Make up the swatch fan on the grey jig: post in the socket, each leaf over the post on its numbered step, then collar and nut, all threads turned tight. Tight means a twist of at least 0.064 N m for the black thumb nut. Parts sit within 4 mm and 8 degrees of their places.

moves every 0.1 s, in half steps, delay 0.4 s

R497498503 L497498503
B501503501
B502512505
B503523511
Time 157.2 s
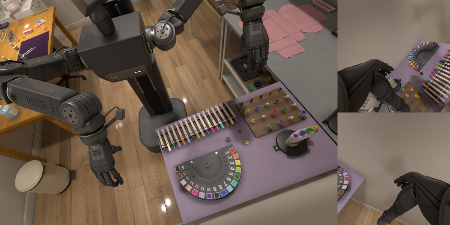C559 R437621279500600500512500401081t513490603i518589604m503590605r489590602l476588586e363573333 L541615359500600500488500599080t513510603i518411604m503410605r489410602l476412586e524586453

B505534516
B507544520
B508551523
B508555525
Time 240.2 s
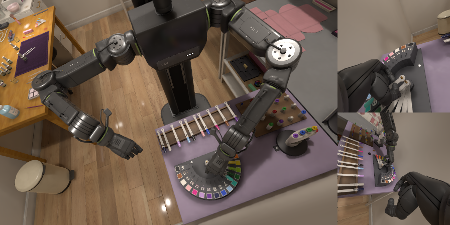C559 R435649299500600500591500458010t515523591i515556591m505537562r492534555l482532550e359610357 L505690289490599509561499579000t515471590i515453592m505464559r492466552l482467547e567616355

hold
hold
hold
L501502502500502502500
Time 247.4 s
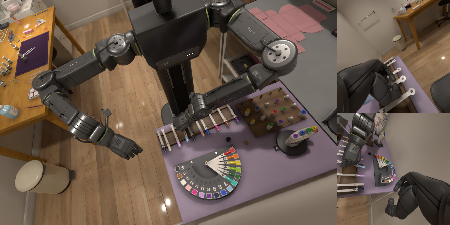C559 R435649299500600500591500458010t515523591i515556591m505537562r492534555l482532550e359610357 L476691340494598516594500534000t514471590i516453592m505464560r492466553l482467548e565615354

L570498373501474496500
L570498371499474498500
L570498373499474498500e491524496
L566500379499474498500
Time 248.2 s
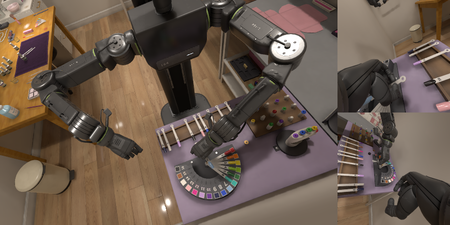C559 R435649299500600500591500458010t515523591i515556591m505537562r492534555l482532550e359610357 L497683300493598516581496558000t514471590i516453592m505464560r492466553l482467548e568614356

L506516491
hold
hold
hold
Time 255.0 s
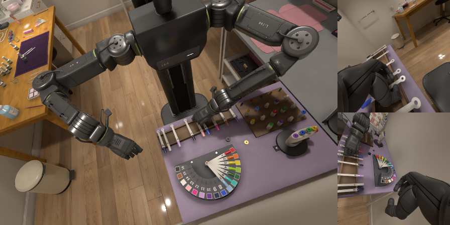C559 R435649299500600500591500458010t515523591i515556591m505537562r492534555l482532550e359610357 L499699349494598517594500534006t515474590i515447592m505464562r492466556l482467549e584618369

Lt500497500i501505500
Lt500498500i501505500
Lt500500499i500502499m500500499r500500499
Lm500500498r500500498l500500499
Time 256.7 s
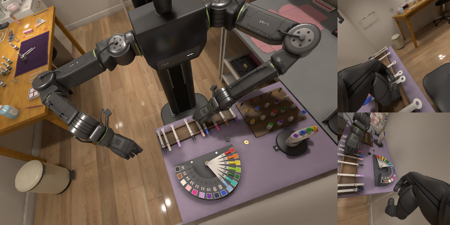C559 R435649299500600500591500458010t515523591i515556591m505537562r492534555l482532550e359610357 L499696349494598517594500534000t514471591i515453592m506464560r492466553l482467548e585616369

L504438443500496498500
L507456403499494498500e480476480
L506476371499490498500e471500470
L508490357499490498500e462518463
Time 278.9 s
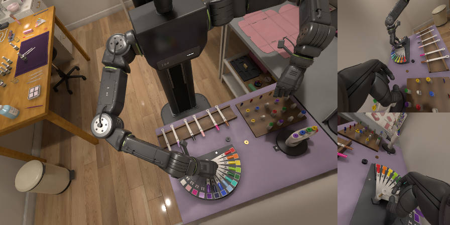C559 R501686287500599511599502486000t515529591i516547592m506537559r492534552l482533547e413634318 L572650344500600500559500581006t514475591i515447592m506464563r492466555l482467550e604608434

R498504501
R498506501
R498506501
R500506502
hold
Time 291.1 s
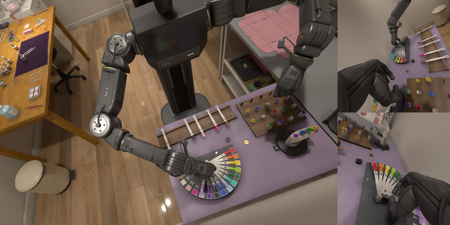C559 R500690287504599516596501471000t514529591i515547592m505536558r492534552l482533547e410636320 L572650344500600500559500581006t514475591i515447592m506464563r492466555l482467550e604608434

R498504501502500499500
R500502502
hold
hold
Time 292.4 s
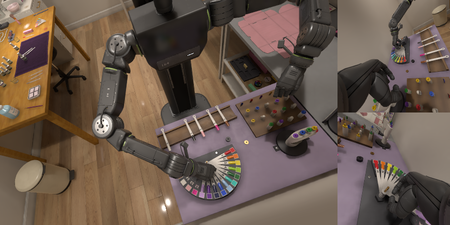C559 R500693287505598518596501471001t515528591i515548592m505536558r492534552l482533547e411638320 L572650344500600500559500581006t514475591i515447592m506464563r492466555l482467550e604608434

Rm500500502r500499502l501500502
hold
R498492501t500501500
R498484501l500500501
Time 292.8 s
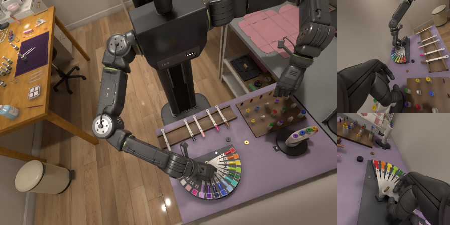C559 R500693287505598518596501471006t515525591i515553592m505536560r492534554l482532549e411638320 L572650344500600500559500581006t514475591i515447592m506464563r492466555l482467550e604608434

R499466506
R501446513500498500500
R505446538500490500500
R513466578500478500500
R520488615500468500500e493500502
R523502636500462500500e500504502
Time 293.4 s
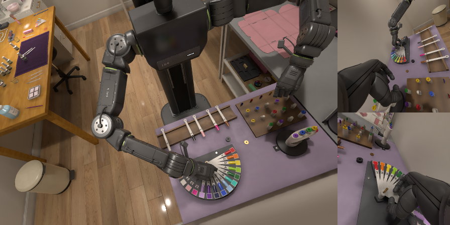C559 R500691287505598518596501472006t515526591i515553592m505536562r492533555l482533550e410637320 L572650344500600500559500581006t514475591i515447592m506464563r492466555l482467550e604608434

R523508642500460500500
R524510647500460500500
R524510647502460500500
R524510649502460500500
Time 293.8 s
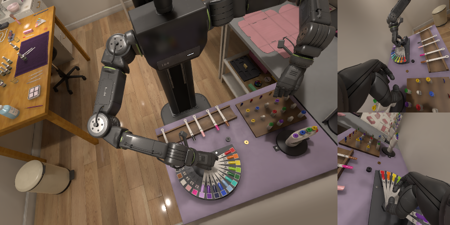C559 R502684298503598517598501482006t515526591i515553592m505536562r492533555l482533550e408635320 L572650344500600500559500581006t514475591i515447592m506464563r492466555l482467550e604608434

R525510645502460499500
R524510640500460498500e548520498
R519520618500466498500
R512540588500476500500
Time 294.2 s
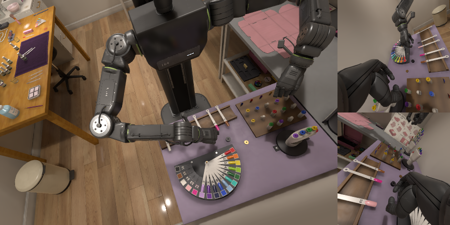C559 R507686327497599517600501508006t515526591i515553592m505536562r492533555l482533550e412638320 L572650344500600500559500581006t514475591i515447592m506464563r492466555l482467550e604608434

R505550553502486500500
R502546525
R500530508
hold
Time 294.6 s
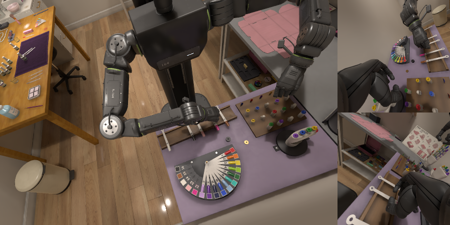C559 R510688347495599516596501528006t515526591i515553592m505536562r492533555l482533550e418641320 L572650344500600500559500581006t514475591i515447592m506464563r492466555l482467550e604608434

R498504501
hold
hold
hold
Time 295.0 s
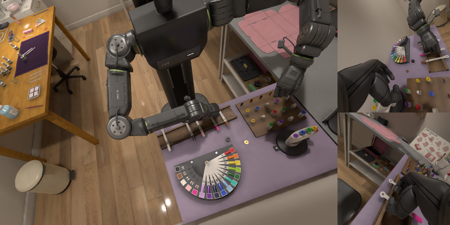C559 R511696354493598516594501534006t515526591i515553592m505536562r492533555l482533550e421646322 L572650344500600500559500581006t514475591i515447592m506464563r492466555l482467550e604608434

R496506499
R497512497
R496516499
R498514500
hold
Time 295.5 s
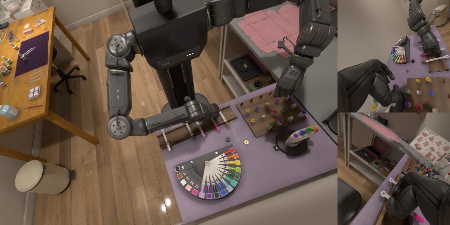C559 R511697354493598516594501534006t515526591i515553592m505536562r492533555l482533550e421646322 L572650344500600500559500581006t514475591i515447592m506464563r492466555l482467550e604608434

R498504501
hold
Rt500504500i501495500
hold
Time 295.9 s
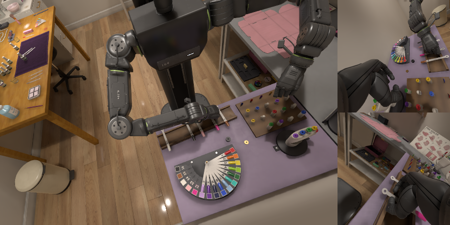C559 R511699354493598516594501534005t515526591i515553592m505536562r492533555l482533550e420647323 L572650344500600500559500581006t514475591i515447592m506464563r492466555l482467550e604608434

Ri501495500
Rt500502500i500495500
Rt500499500i500499500
R498502501500498500500t500500499i500498499l500500499
R498498500m500500498r500501498l500500498
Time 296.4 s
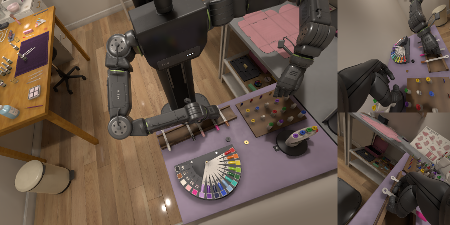C559 R511699354494598516594501534000t515529590i516549592m505536562r492533555l482533550e420647323 L572650344500600500559500581006t514475591i515447592m506464563r492466555l482467550e604608434

R498492500t500502499i500497499r500500498
R498486501m500500498r500500498l500500498
R498482501m500500498r499500498
R498484501l500501499
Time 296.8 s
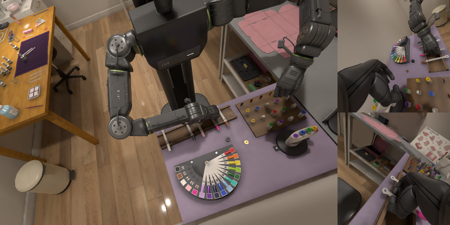C559 R511699354493598516594501535000t514529590i516547591m505536561r492534555l482533549e421647323 L572650344500600500559500581006t514475591i515447592m506464563r492466555l482467550e604608434

Rt501502499r500501499
hold
hold
R498490501
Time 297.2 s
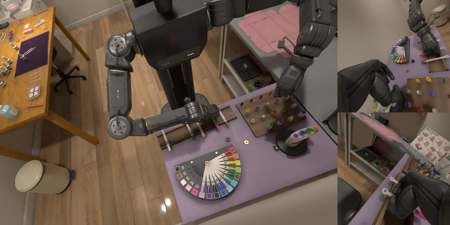C559 R511697354493598516594501535000t514529590i515547592m505536559r491534552l482533547e420646322 L572650344500600500559500581006t514475591i515447592m506464563r492466555l482467550e604608434

R498478501
R497456497500502500500
R495438486500506500500
R489438454500518500500
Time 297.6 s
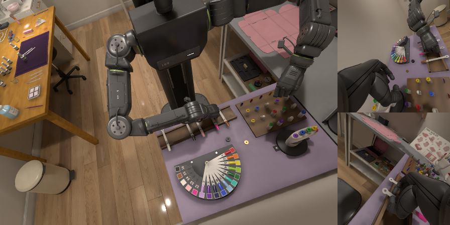C559 R511696354493598516594501535000t515529590i515547592m505536558r492534552l482534547e420646322 L572650344500600500559500581006t514475591i515447592m506464563r492466555l482467550e604608434

R481450421498532500500
R475470388498544500500
R471486371498550500500e448474501
R471496364498552500500e456478503
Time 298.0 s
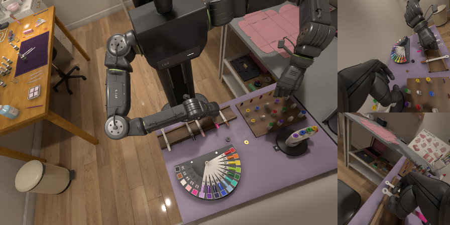C559 R511687351494598516595501531000t515529590i515547592m505536558r492535552l482534547e419641320 L572650344500600500559500581006t514475591i515447592m506464563r492466555l482467550e604608434

R469500362498552500500e462482505
R469500362498552500500e470486505
R469500362496554499500
R470500368496552499500
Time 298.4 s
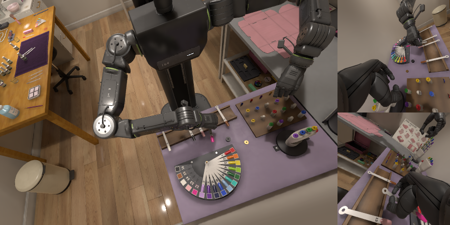C559 R507683329499599517600501504000t515529590i515547592m505536558r492535552l482534547e410637320 L572650344500600500559500581006t514475591i515447592m506464563r492466555l482467550e604608434

R472500375496548499500
R476502395498542501500
R482506417498534501500
R489512448498522500500
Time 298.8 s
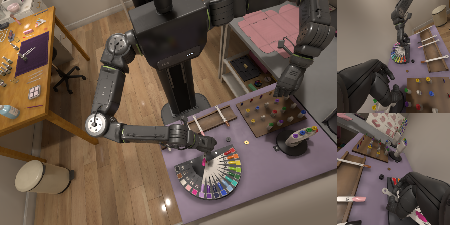C559 R503684308504599516597500476000t515529590i515547592m505536558r492535552l482534547e406635321 L572650344500600500559500581006t514475591i515447592m506464563r492466555l482467550e604608434

R494518474
R496514491
R498508500
hold
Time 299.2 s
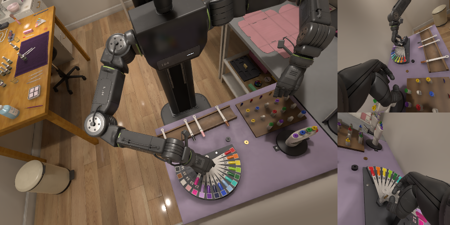C559 R499684290507599514588501453000t515529590i515547592m505536558r492535552l482534547e405634321 L572650344500600500559500581006t514475591i515447592m506464563r492466555l482467550e604608434

hold
hold
R498500501500498500500
R498500501500494500500
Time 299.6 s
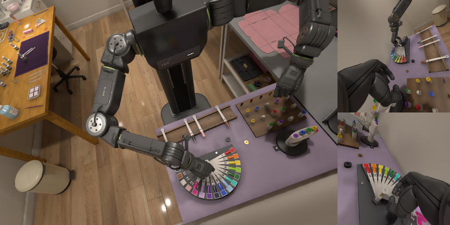C559 R499686287508599513587500451000t515529590i515547592m505536558r492535552l482534547e406635321 L572650344500600500559500581006t514475591i515447592m506464563r492466555l482467550e604608434

R498500501502492499500
R498502501502492499500
R498504501
R500506502
R500506502
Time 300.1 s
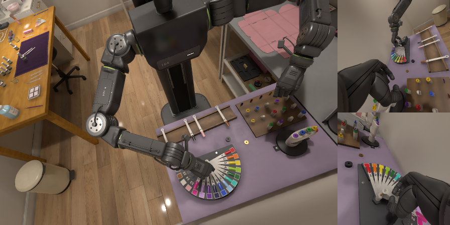C559 R499687288507599514588500453000t515529590i515547592m505536558r492535552l482534547e406636321 L572650344500600500559500581006t514475591i515447592m506464563r492466555l482467550e604608434

R498506501
hold
hold
hold
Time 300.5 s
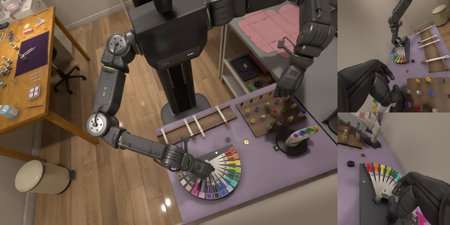C559 R499688288507599515589500455000t515529590i515547592m505536558r492535552l482534547e406636321 L572650344500600500559500581006t514475591i515447592m506464563r492466555l482467550e604608434

R500504502
R500510502
R500514502
R498514501502500499500
R498512501
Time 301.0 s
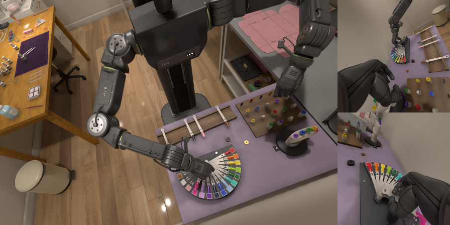C559 R499688288508599515589500455000t515529590i515547592m505536558r492535552l482534547e406636321 L572650344500600500559500581006t514475591i515447592m506464563r492466555l482467550e604608434

R498510501
R498508500
R498506500500500498500
hold
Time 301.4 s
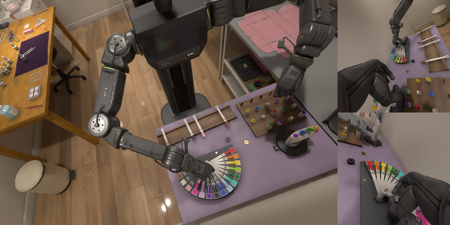C559 R499691288508598516589500455000t515529590i515547592m505536558r492535552l482534547e407638321 L572650344500600500559500581006t514475591i515447592m506464563r492466555l482467550e604608434

hold
R500498502500500500500
hold
hold
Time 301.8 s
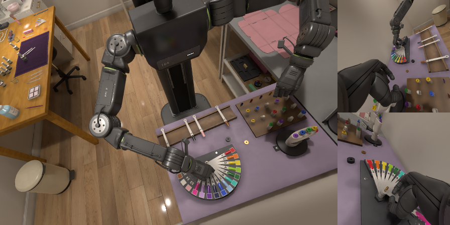C559 R499693287508598516589500455000t515529590i515547592m505536558r492535552l482534547e407638322 L572650344500600500559500581006t514475591i515447592m506464563r492466555l482467550e604608434

Rt499502500i500498499
Rt500501500i500499500
Rt500499500i500501500
Ri500502500
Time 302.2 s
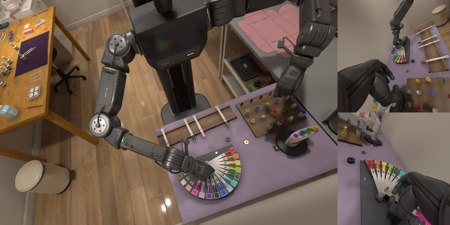C559 R499693287508598516589500455000t515529590i515547592m505536558r492535552l482534547e407639322 L572650344500600500559500581006t514475591i515447592m506464563r492466555l482467550e604608434

Rt500497500i499503500
Rt500497500i499506500m500500502r500500502l500500501
Rt500499500l500499502
Rr500499502
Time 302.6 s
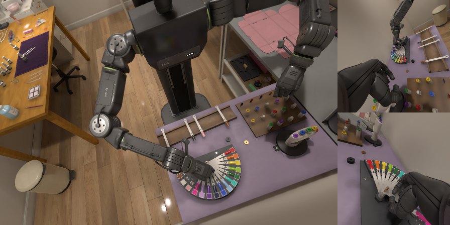C559 R499693287508598516589500455001t515528591i516547592m505536558r492535552l482534547e407638322 L572650344500600500559500581006t514475591i515447592m506464563r492466555l482467550e604608434

R498498501m500500502r500500502l500499502
R498488501
R497474503r500500501
R497456514500496500500m500501501e489476493
